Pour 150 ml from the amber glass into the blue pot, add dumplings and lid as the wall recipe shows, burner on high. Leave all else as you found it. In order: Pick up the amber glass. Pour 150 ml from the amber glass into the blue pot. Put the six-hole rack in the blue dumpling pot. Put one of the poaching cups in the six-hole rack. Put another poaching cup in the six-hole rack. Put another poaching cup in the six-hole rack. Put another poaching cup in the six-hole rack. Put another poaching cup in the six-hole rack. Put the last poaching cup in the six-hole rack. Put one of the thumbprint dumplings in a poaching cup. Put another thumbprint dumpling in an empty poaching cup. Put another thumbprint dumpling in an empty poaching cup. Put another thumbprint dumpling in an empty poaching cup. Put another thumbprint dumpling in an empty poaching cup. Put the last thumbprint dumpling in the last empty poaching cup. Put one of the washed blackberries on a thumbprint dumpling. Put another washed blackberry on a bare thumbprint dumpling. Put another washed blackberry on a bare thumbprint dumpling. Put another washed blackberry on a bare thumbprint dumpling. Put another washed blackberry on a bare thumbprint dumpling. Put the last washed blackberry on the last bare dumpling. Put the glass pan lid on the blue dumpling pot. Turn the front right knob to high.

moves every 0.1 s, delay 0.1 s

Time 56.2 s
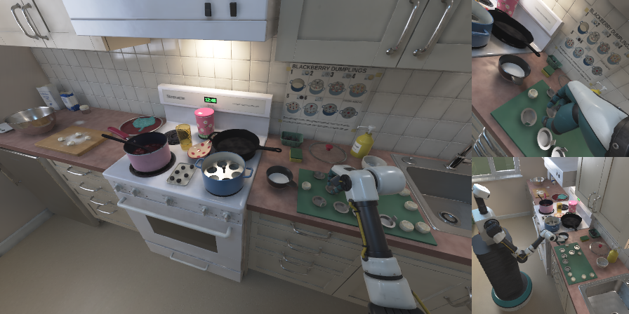C538 R589629366500598518497482598010t515529624i516564625m506544575r490540567l478539560e579622264 E502538

R498546500
R498537499500500500500
R498528499
R499521499
R499511499
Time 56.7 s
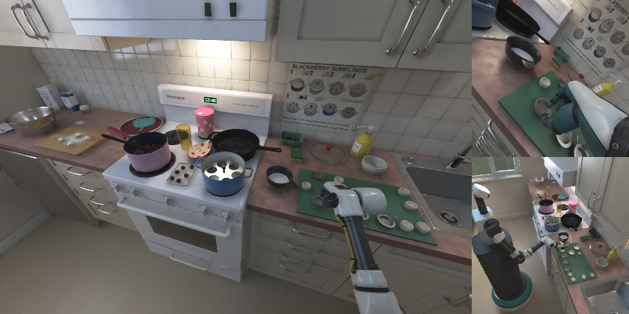C538 R588649366499599517497483598010t515529624i516564625m506544575r490540567l478539560e574627259 E502538

hold
hold
Rt500506500i500496500
hold
Rt500506500i500496500
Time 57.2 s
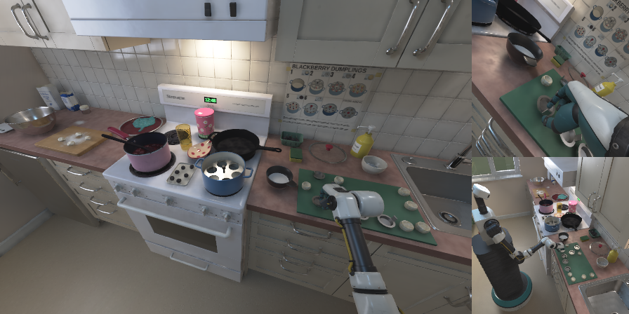C538 R588652366500598517497483598008t515530625i516563625m506544575r490540567l478539560e573627258 E502538

Rt500505500i500496500
Rt500505500i501496500
Rt500505500i501495500
Rt500505500i501495500
Rt500504500i500495500
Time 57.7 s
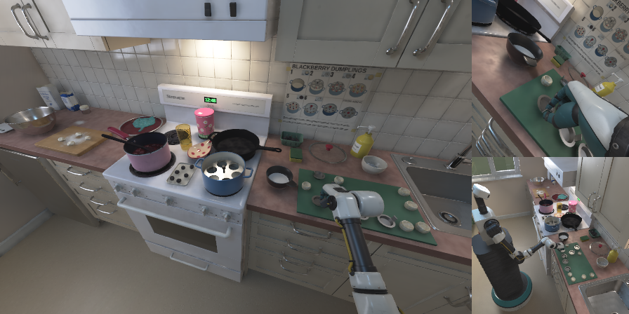C538 R588652366500598517497483598000t515539625i516556626m506544575r490540567l478539560e573627258 E502538

Rt500504499i500497499m500500499r500500499l501500499
Rt501508497i501493497m500500497r500500497l501500498
Rl501500497
Rt501509497i502491497m500500497r500500497
Rm500500497r500500497l501500497
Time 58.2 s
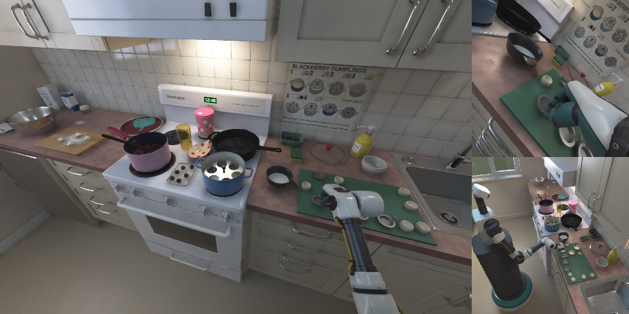C538 R588652366500598517497483598000t515541625i516555626m506544572r490540564l479539558e573627258 E502538

Rm500500497r500500497
hold
Rm500500497r500500497l500501498
R499491499
R499479499m500500497r500501498l500501498
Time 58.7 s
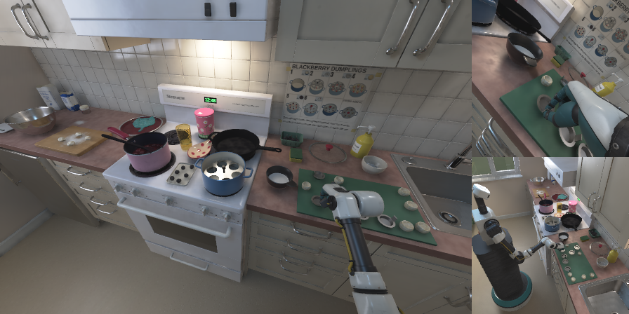C538 R588652366500599517497483598000t515541625i517555626m507544568r491540560l479540554e573627258 E502538

R499464500
R499452500
R497446502500501500500m500501499r499501499l500501499
R493446506500503500500
R486457516500509500500
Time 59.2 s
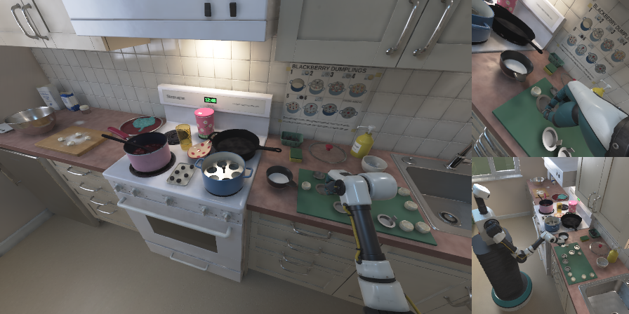C538 R588634367500598518498482598000t515541625i517554626m507544565r490541558l479541553e576624263 E502538

R475474529500516500500
R469489535499518500500
R472496530499516499500
R481498520500511499500
R491499508
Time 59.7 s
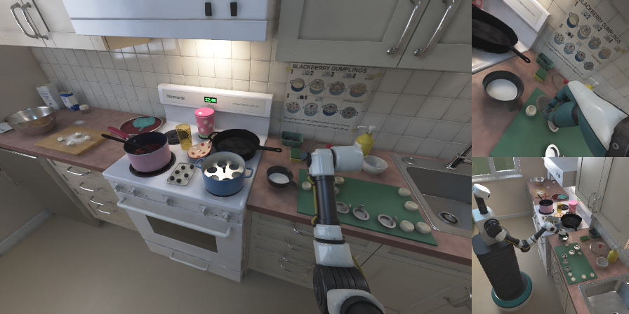C538 R577622380504599516523483596000t515541625i517555626m507545565r490542558l479541552e556618281 E502538

hold
hold
hold
hold
hold
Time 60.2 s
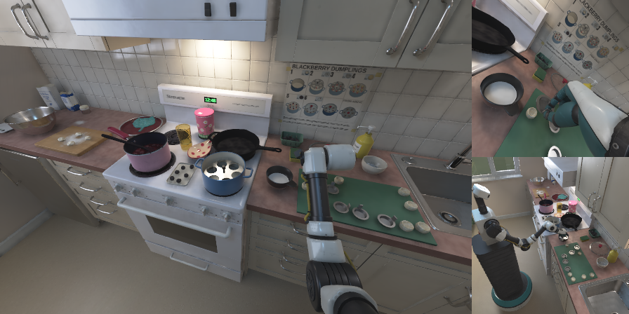C538 R576622382504599517525483595000t515541625i517555626m507545565r490542558l479541552e552617284 E502538

R498498499
R498498499
R498498499
hold
hold
